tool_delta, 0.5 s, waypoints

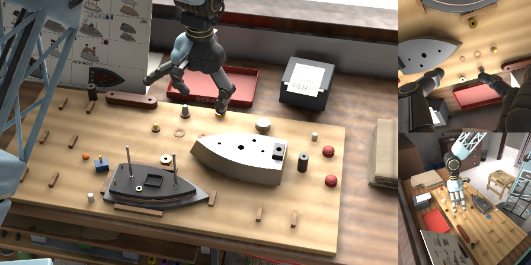R -13 943 1061, -2 100 0, -84 -1 54, 74, tips 0 -58 176, 30 125 157, 0 39 169, -30 120 161. Base. Camera 1088, -1 71 71, 100 2 0

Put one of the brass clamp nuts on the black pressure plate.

R431501545500499453471t500520484i500500500m500489491r500505496 B500500500
